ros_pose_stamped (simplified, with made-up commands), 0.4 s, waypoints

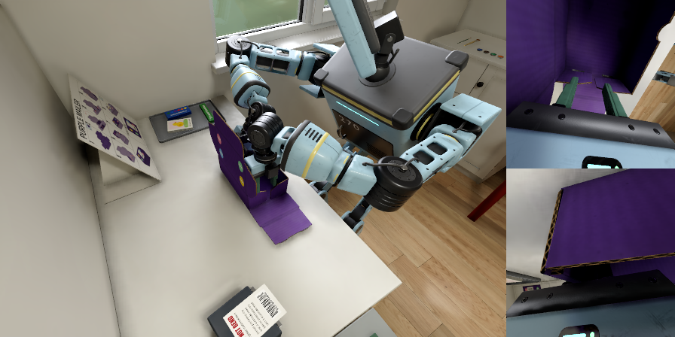R 540 -213 842, 55 -12 -82, 13 99 -6, 20. L 548 -10 904, -1 1 -100, -99 14 1, 46. Base. Camera 872 386 1512, -40 -56 -72, -81 59 -1
right_pose: {position: {x: 0.5402, y: -0.2132, z: 0.8422}, orientation: {x: 0.051, y: 0.954, z: -0.049, w: 0.292}}
right_gripper: {position: 0.0204}
left_pose: {position: {x: 0.5478, y: -0.0102, z: 0.9041}, orientation: {x: 0.655, y: -0.756, z: -0.008, w: 0.001}}
left_gripper: {position: 0.0461}
base: {forward: 0.0000, left: 0.0000, turn_left: 0.000}

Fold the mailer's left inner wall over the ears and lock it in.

right_pose: {position: {x: 0.5396, y: -0.2145, z: 0.8369}, orientation: {x: 0.048, y: 0.952, z: -0.047, w: 0.297}}
left_pose: {position: {x: 0.5504, y: 0.0189, z: 0.9291}, orientation: {x: 0.539, y: -0.842, z: 0.004, w: 0.005}}
base: {forward: 0.0001, left: 0.0002, turn_left: 0.001}
